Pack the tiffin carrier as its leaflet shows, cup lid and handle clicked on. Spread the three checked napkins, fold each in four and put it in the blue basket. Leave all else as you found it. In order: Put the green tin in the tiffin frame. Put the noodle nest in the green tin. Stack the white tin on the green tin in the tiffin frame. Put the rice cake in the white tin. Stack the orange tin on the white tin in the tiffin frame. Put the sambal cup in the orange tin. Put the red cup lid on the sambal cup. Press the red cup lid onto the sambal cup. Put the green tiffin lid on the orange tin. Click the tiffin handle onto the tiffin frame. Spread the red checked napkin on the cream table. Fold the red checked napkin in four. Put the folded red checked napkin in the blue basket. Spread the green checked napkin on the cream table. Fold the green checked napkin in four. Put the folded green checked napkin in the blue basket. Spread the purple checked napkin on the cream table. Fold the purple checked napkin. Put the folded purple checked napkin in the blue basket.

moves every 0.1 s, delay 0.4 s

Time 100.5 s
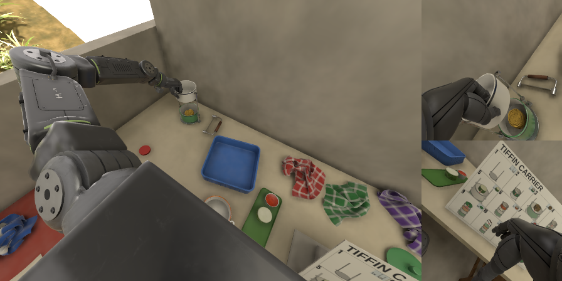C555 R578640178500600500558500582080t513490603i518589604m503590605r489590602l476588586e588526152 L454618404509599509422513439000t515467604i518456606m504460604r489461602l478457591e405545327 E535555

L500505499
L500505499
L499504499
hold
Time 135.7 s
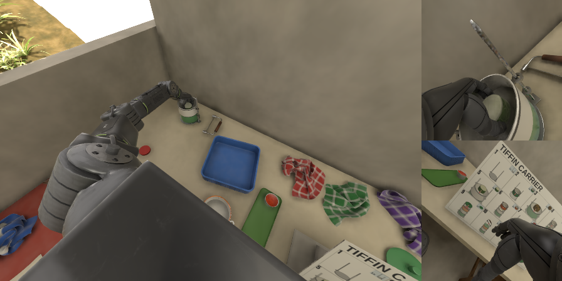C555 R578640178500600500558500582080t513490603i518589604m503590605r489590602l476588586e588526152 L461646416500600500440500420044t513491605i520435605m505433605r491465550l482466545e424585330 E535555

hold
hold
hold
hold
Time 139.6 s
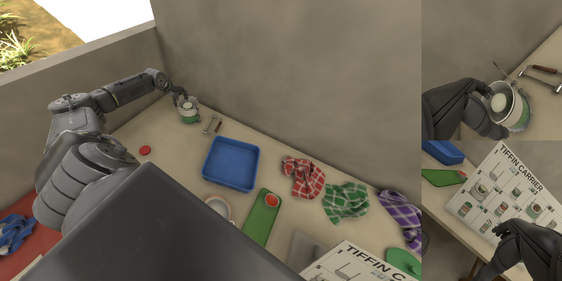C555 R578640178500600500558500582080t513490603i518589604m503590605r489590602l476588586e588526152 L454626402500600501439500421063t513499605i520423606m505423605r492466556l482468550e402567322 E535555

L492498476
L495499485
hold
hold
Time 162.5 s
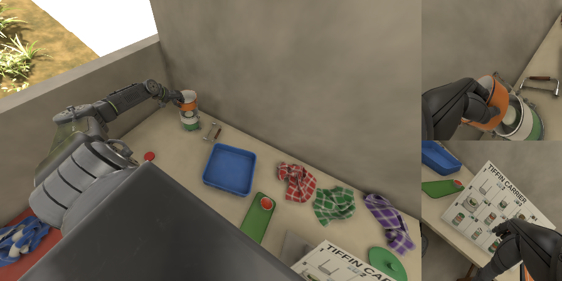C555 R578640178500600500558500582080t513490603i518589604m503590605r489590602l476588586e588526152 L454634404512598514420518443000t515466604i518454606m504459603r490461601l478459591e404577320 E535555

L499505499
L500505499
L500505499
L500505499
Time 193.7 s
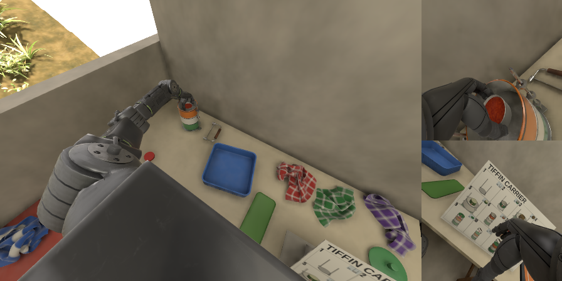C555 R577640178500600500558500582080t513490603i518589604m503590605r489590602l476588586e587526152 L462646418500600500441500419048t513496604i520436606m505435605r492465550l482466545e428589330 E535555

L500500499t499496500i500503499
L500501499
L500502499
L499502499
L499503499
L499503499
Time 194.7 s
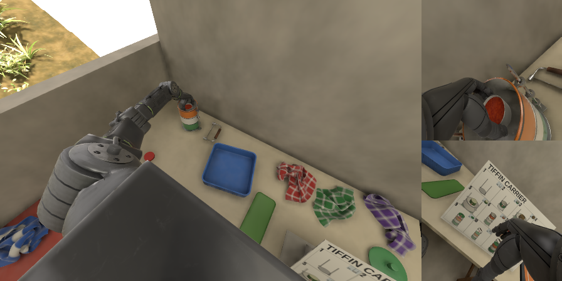C555 R577640178500600500558500582080t513490603i518589604m503590605r489590602l476588586e587526152 L462648417500600500441500419048t512496604i520436605m505435605r492465550l482466545e429589330 E535555

L499503499
L499503499
L500502499
L500502499
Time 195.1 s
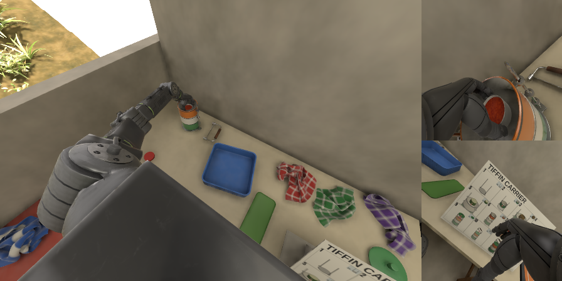C555 R577640178500600500558500582080t513490603i518589604m503590605r489590602l476588586e587526152 L462649417500600500441500419048t512496605i520436605m505435605r492465550l482466545e429589330 E535555

L500503499
L499499499
hold
hold
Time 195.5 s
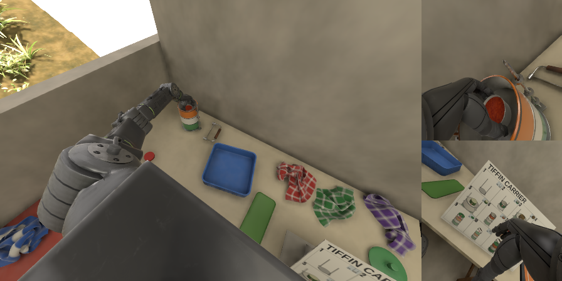C555 R577640178500600500558500582080t513490603i518589604m503590605r489590602l476588586e588526152 L462650418500600500441500419048t512496605i520436605m505435605r492465550l482466545e430590330 E535555

hold
hold
hold
L500499499t501497500i500501500m500501500
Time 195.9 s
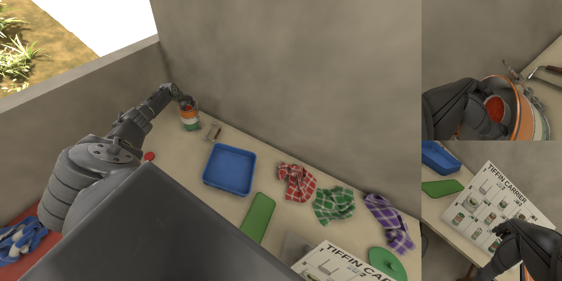C555 R577640178500600500558500582080t513490603i518589604m503590605r489590602l476588586e588526152 L461650417500600500441500419048t513496605i520436605m505435605r492465550l482466545e430590330 E535555

Lt500499500
Lt500501500i500499500m500499500
Lt500502500i500499500m500498500
Lt500502500i500498500m500497500
Lt500503500i500497500m500497500
Lt500507500i500490500m500491500r500500501l500500501
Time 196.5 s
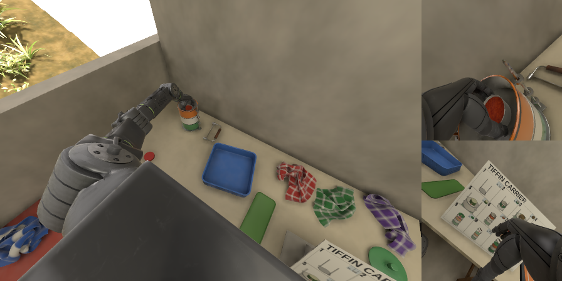C555 R577640178500600500558500582080t513490603i518589604m503590605r489590602l476588586e587526152 L462650417500600500441500419049t513496605i520436605m505435606r492465550l482466545e430590330 E535555

Lt500505500i500488500m500489500r500501503l500501502
Lm500490499r500502503l500501503
Lt500498499i500495500m500493499r500502503
Lt500497499m500494499r500500502l501501502
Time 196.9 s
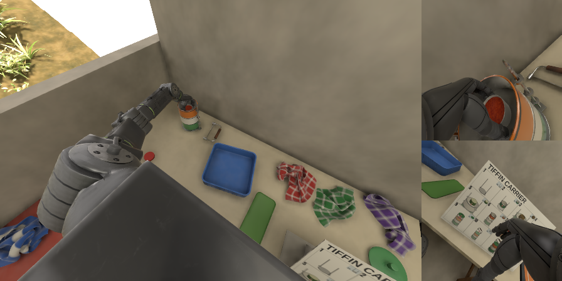C555 R577640178500600500558500582080t513490603i518589604m503590605r489590602l476588586e587526152 L462650417500600500441500419055t513499605i520433605m505431606r492465550l482466545e430590330 E535555

Lr500500502l500500501
Lt500499500l500500501
Lm499496499l500500501
hold
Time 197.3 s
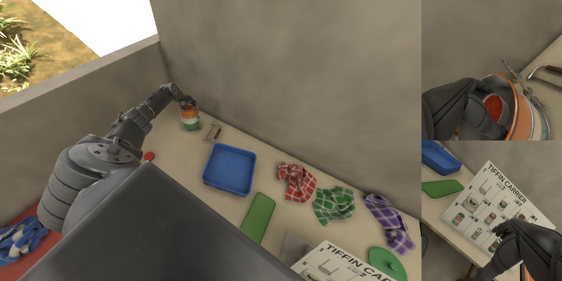C555 R578640178500600500558500582080t513490603i518589604m503590605r489590602l476588586e588526152 L462650417500600500441500419068t513502605i520421605m506422605r492467554l482467548e430590330 E535555

hold
L500493501m499497500
L500487501
L501479501501501500500m499498500
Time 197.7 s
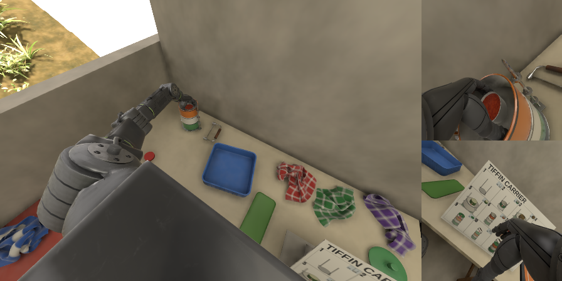C555 R578640178500600500558500582080t513490603i518589604m503590605r489590602l476588586e588526152 L461650417500600500441500419068t513501604i520421605m506420605r492467555l482467550e430590330 E535555

L500473500
L500469500
L500468500m500499500
L500473500m500501500
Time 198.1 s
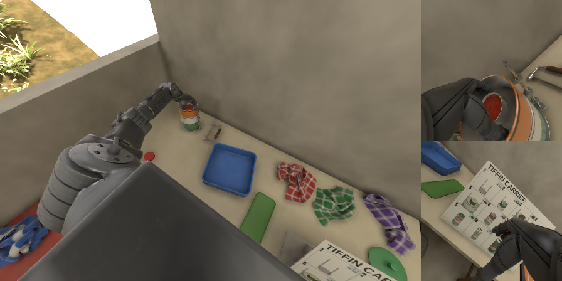C555 R578640178500600500558500582080t513490603i518589604m503590605r489590602l476588586e588526152 L462648418500600500441500420068t513500604i520421605m505419605r492467555l482467550e428589330 E535555

L500478499m501502500
L500486499
hold
Lm500501500
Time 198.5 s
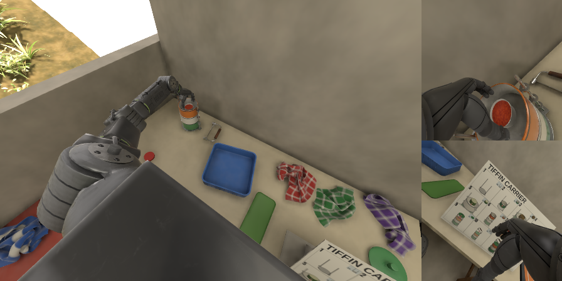C555 R578640178500600500558500582080t513490603i518589604m503590605r489590602l476588586e588526152 L462638418500600501440501420068t513500604i520421605m505418605r492467555l482467550e425586330 E535555

hold
hold
L494499492
L488499485
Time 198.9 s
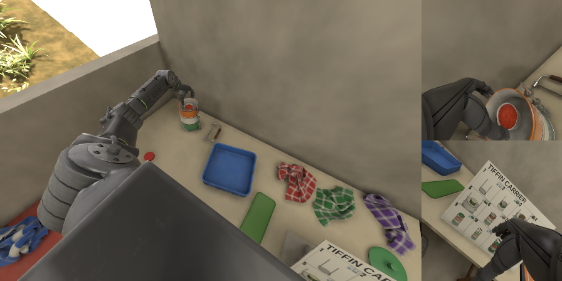C555 R578640178500600500558500582080t513490603i518589604m503590605r489590602l476588586e588526152 L462634418500600501440500420068t513500604i520421605m506420605r492467555l482467550e424585330 E535555

L479498474500499499500
L474497465
L470497460
L469498458499499500500t500503500i500498500m500498500
L469503459499496500500t500508499i500492500m500492500e456459477
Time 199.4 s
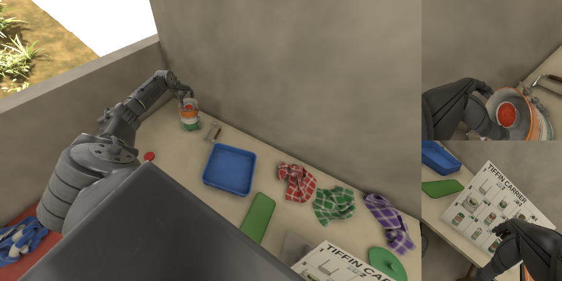C555 R577640178500600500558500582080t513490603i518589604m503590605r489590602l476588586e587526152 L460634415500600501440500420067t513500604i520421605m505421605r492467555l482467550e417584327 E535555

L468510462499493500500t500509499m500490500e463449482
L468516465499489500500t500507499i500493499e475433494
L469520467499487500500e493420510
L470522467499486500500
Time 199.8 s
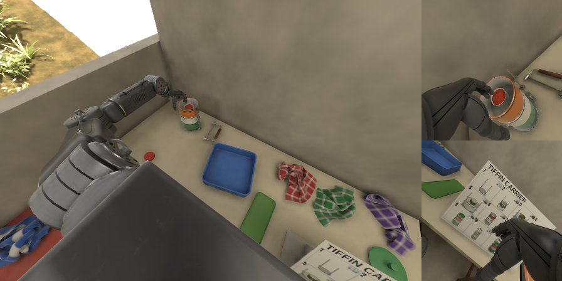C555 R578640178500600500558500582080t513490603i518589604m503590605r489590602l476588586e588526152 L450633403500600501442501419070t513502604i520419605m505420605r492467555l482467550e401576318 E535555

L470523465499486499500
L468522464499486499500
L467522464499485499500
L467524464499486499500
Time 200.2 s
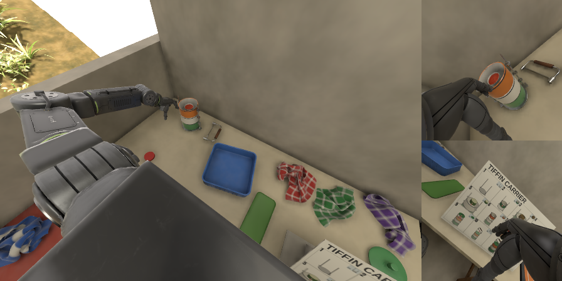C555 R578640178500600500558500582080t513490603i518589604m503590605r489590602l476588586e588526152 L439638392499600501452501412081t513510603i520411604m505411605r492467555l482467550e396552318 E535555

L468525463499487500500
L470526464499489500500
L471526464499489500500
L471526464500489500500
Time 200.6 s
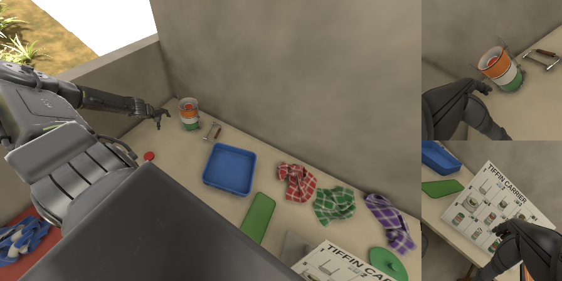C555 R578639178500600500558500582080t513490603i518589604m503590605r489590602l476588586e587525152 L428645381500600501467501406081t513511603i520411604m505411605r492467555l482467550e393547315 E535555

L470525464500489500500
L470525465500490500500
L471524466500490500500
L475521471500491500500
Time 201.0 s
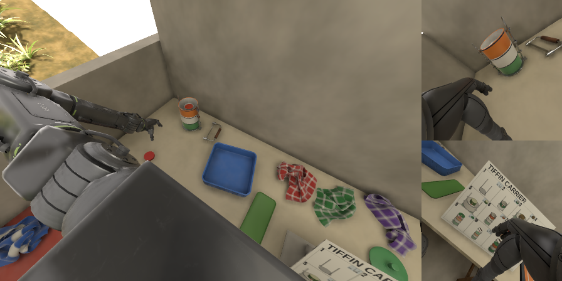C555 R578639178500600500558500582080t513490603i518589604m503590605r489590602l476588586e587525152 L418654369500600500480500402081t513511603i520411604m505411605r492467555l482467550e391548312 E535555

L481516477500493500500
L488510486
L495505493499498500500
hold
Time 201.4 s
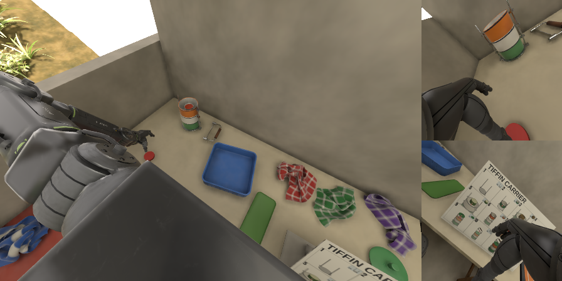C555 R578639178500600500558500582080t513490603i518589604m503590605r489590602l476588586e587525152 L408662358501600501492501400081t513511603i520411604m505411605r492467555l482467550e391550312 E535555

hold
L500499500
hold
L500502500t500495501i500505501m500505500
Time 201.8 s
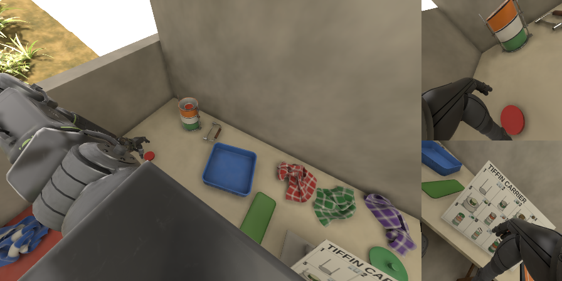C555 R578639178500600500558500582080t513490603i518589604m503590605r489590602l476588586e587525152 L404666353501600500497500400081t513511603i520411604m505411605r492467555l482467550e391551312 E535555

L500507500i499502501m500503501l500500499
L500514500t500499500i500501500m500502500l501500500
L500520500500500501500t500499500i500501500m500502500
L500525500l500500501
L500527500m500501500
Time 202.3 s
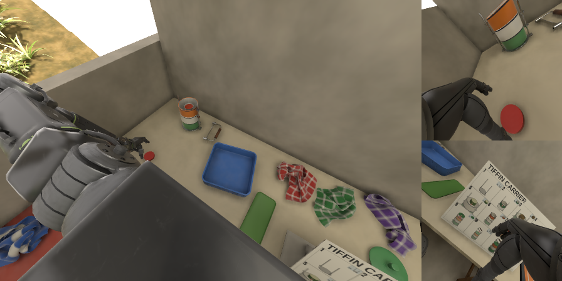C555 R578639178500600500558500582080t513490603i518589604m503590605r489590602l476588586e587525152 L404666353501600500497500400081t513508604i520414605m505413605r492467555l482467550e391552312 E535555

L500525500
L500521500
L500514500
L500508500
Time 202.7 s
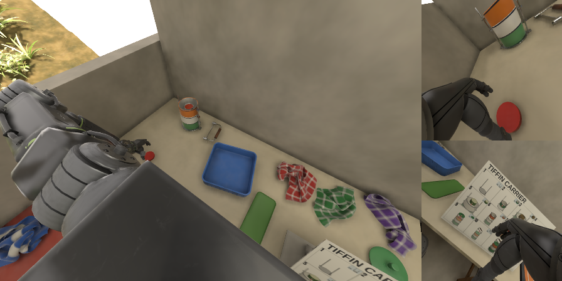C555 R578639178500600500558500582080t513490603i518589604m503590605r489590602l476588586e587525152 L404673353500600500497500400079t513506604i520415605m505415605r492467555l482467550e393559314 E535555

hold
hold
hold
hold
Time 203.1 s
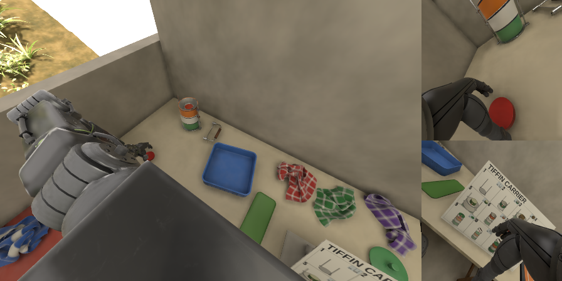C555 R578639178500600500558500582080t513490603i518589604m503590605r489590602l476588586e587525152 L404680353500600500497500400078t513506604i520415605m505415605r492467555l482467550e395564315 E535555

hold
hold
L501500500
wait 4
L500500500
L500501500
L500502500
L500502500
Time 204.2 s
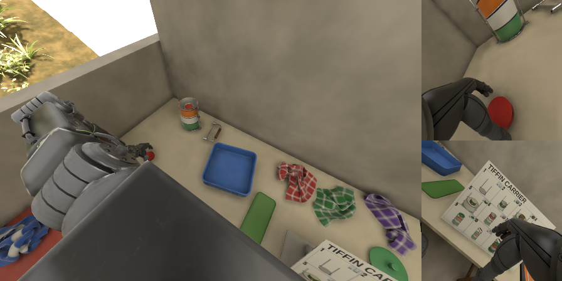C555 R578639178500600500558500582080t513490603i518589604m503590605r489590602l476588586e587525152 L404680353500600500497500400078t513506604i520415605m505415605r492467555l482467550e395565315 E535555

L500502500
L500502500
L500503499
L500503499
L500503499
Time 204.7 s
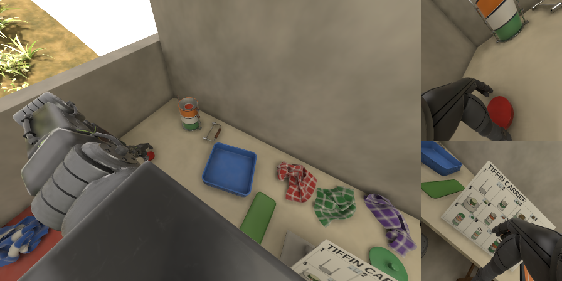C555 R578639178500600500558500582080t513490603i518589604m503590605r489590602l476588586e587525152 L404681354500600500497500400078t513506604i520415605m505415605r492467555l482467550e396565316 E535555

L500503500
L500503500
hold
L500502499
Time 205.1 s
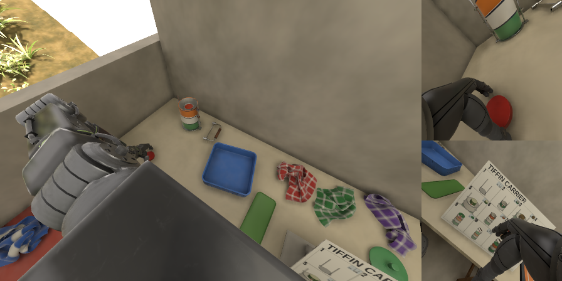C555 R578639178500600500558500582080t513490603i518589604m503590605r489590602l476588586e587525152 L404682353500600500497500400078t513506604i520415605m505415605r492467555l482467550e396566316 E535555

L500502499
L500503499
L500503500
L500500500
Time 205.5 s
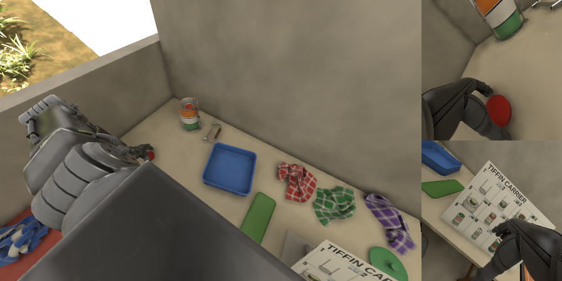C555 R578639178500600500558500582080t513490603i518589604m503590605r489590602l476588586e587525152 L404683353500600500497500400078t513506604i520415605m505415605r492467555l482467550e396567316 E535555

hold
Lm500501500
hold
hold
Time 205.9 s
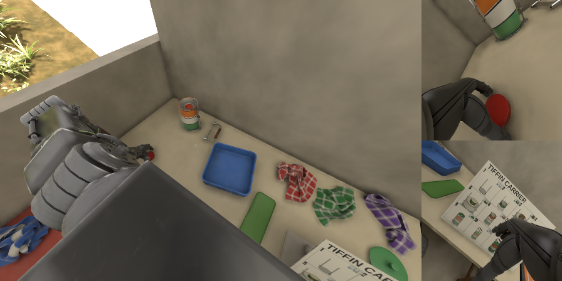C555 R578639178500600500558500582080t513490603i518589604m503590605r489590602l476588586e587525152 L404683354500600500497500400079t513506604i520415605m505415605r492467555l482467550e396568316 E535555

hold
L500499500
Lt500496500i500503500m500504500
Lt500493500i500506500m500506500
hold
Lt500494500i500505500m500506500
Lt500493500i500505500m500505500
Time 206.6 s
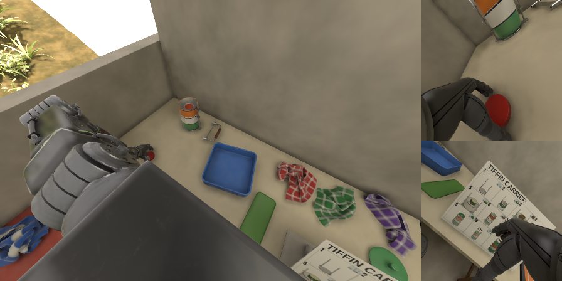C555 R578639178500600500558500582080t513490603i518589604m503590605r489590602l476588586e587525152 L404683353500600500497500400078t513506604i520415605m505415605r492467555l482467550e396567316 E535555

Lt500493500i500505500m500505500
Lt500494500i500505500m500505500
Lt500498500i500501500m500501500
Lt500494500i500502500m500502500l500500499
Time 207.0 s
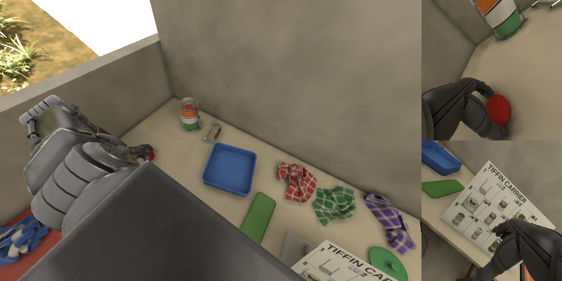C555 R578639178500600500558500582080t513490603i518589604m503590605r489590602l476588586e587525152 L404683353500600500497500400063t513498604i520422605m505423605r492467555l482467550e396567316 E535555

Lt500489500i500504500m500504500r500500498l501500498
hold
Lt500489500i499506500m500506500r500500497l501500498
Ll501500498
Lr500500498
Lr500500498l500500498
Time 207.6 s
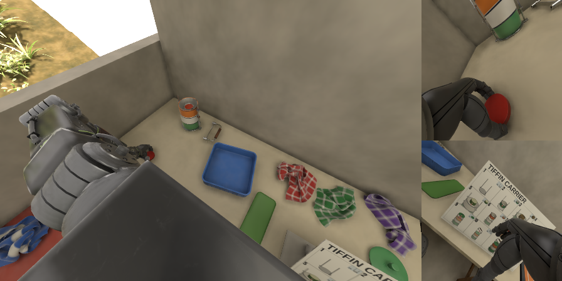C555 R578639178500600500558500582080t513490603i518589604m503590605r489590602l476588586e587525152 L404683353500600500497500400056t513494604i520425605m505425605r492467554l483467549e396567316 E535555

hold
Lr500500498l500500498
hold
Lr500499498l500499498
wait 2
L500496499
L500493499r499499499l500499499
L501489500
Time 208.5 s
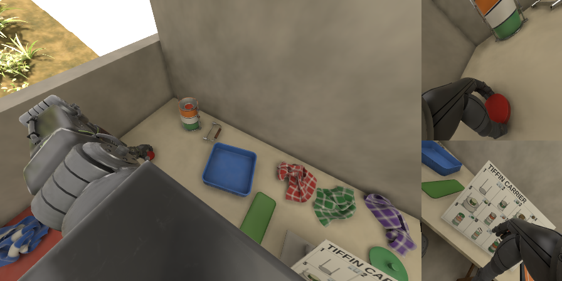C555 R578639178500600500558500582080t513490603i518589604m503590605r489590602l476588586e587525152 L404683353500600500497500400056t513494604i520426605m505425605r492466549l482466544e396567316 E535555

L501486500
L501483501
L501482501
L501482501t501490499r500499499
L501482501
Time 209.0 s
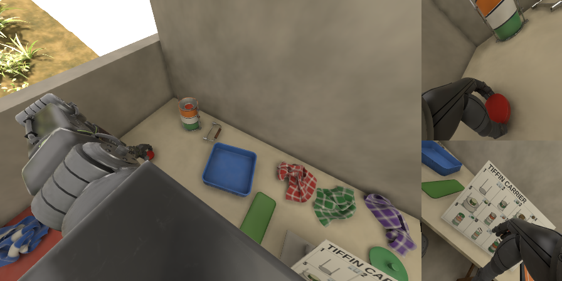C555 R578639178500600500558500582080t513490603i518589604m503590605r489590602l476588586e587525152 L404681353500600500497500400056t513494604i520426605m505425605r491465548l482465543e395564315 E535555

L501482501
L501482501
L501483501
L501483501
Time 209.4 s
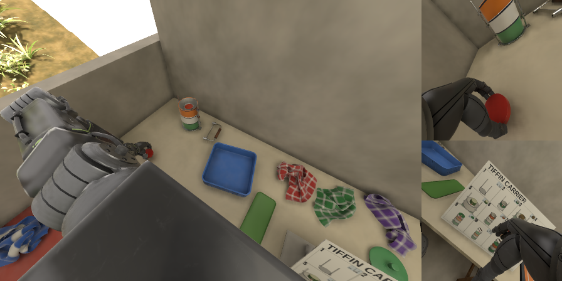C555 R578639178500600500558500582080t513490603i518589604m503590605r489590602l476588586e587525152 L404675354500600500497500400056t513494604i520426605m505425605r491465547l482465543e393559314 E535555

L501486501500500500500
L500488501
hold
hold
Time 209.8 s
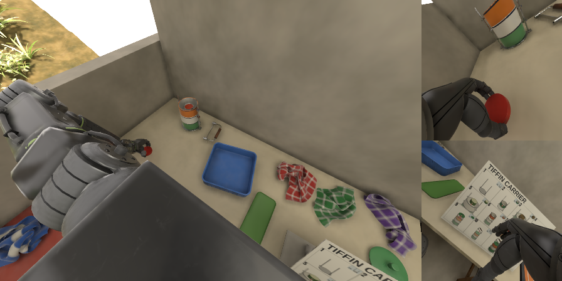C555 R578639178500600500558500582080t513490603i518589604m503590605r489590602l476588586e587525152 L405669354500600500497500400056t513494604i520426605m505426605r492464547l482465543e392554313 E535555

hold
hold
L500499500
hold
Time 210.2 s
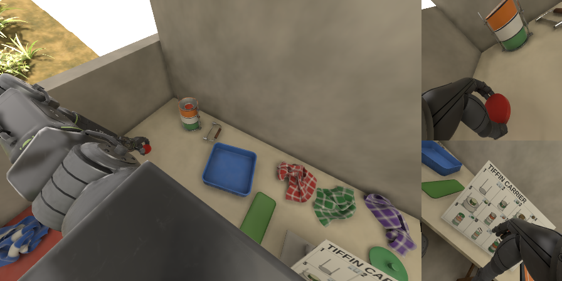C555 R578639178500600500558500582080t513490603i518589604m503590605r489590602l476588586e587525152 L405666354500600500497500400056t513494604i520426605m505426605r492464547l482465543e391551312 E535555

hold
Re500500500 Le497502496
hold
L503497503
L507493506500502500500
L512486513500504500500
L518480519500507500500
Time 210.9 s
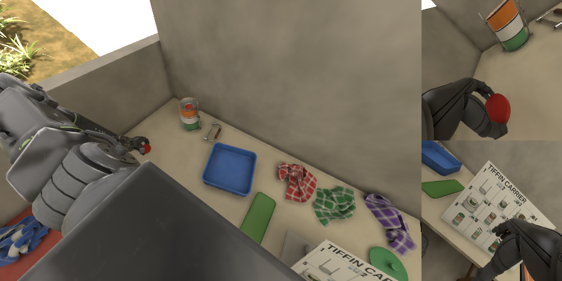C555 R578639178500600500558500582080t513490603i518589604m503590605r489590602l476588586e587525152 L405665354500600500497500400056t513494604i520426605m505426605r492464547l482465543e391551311 E535555

L521475523500508500500
L524473525500509500500
L524472526500509500500
L525471526501509500500
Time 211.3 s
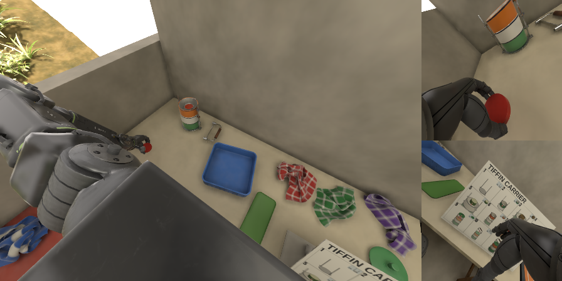C555 R578639178500600500558500582080t513490603i518589604m503590605r489590602l476588586e587525152 L407663357500600500495500400056t513494604i520426605m505426605r492464547l482465543e390550310 E535555

L524471526501509500500
L524472526500509499500
L524472526500508499500e504493505
L524472527500508499500
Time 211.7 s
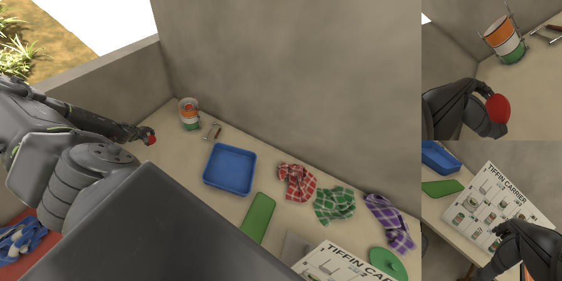C555 R578639178500600500558500582080t513490603i518589604m503590605r489590602l476588586e587525152 L415654365499600500485500401056t513494604i520426605m505426605r492464547l482465543e390546310 E535555

L525474527501509500500
L527478527500511500500
L529482528500512500500
L531486530500513500500
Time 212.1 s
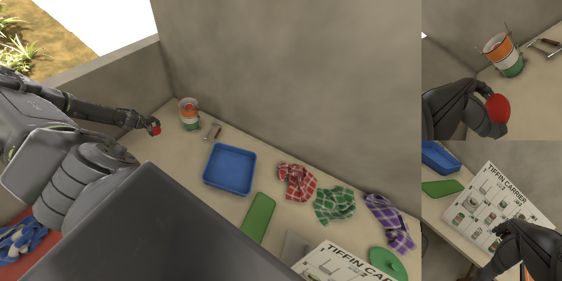C555 R578639178500600500558500582080t513490603i518589604m503590605r489590602l476588586e587525152 L423645374500600500475500403056t513494604i520426605m505426605r492464547l482465543e391543312 E535555

L532489532501514500500
L532490532501515499500
L531490531501515499500t499489500m500505499
L530489529500515499500
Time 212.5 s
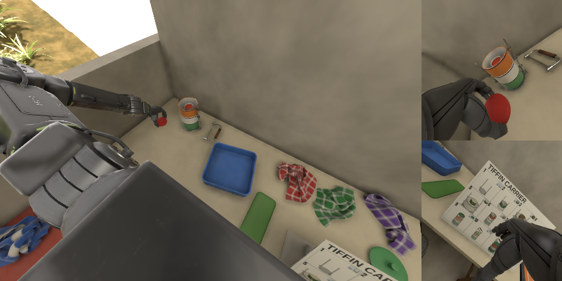C555 R578639178500600500558500582080t513490603i518589604m503590605r489590602l476588586e587525152 L431638383499600500464500407056t513494604i520426605m505426605r492464547l482465543e395543317 E535555

L529492530500512499500
L529497532500509499500
L529501534
L528504536
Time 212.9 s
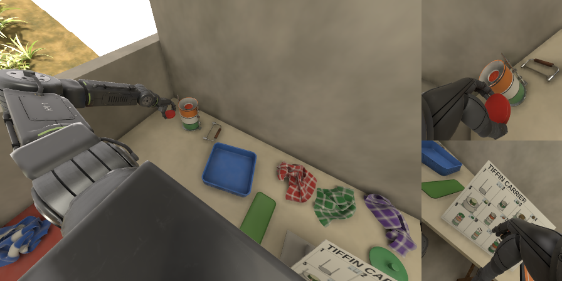C555 R578639178500600500558500582080t513490603i518589604m503590605r489590602l476588586e587525152 L442634394499600500449500414056t513494604i520426605m505426605r492464547l482465543e396560317 E535555

L527504536t501489500
L526505536
L523504532
L518503527
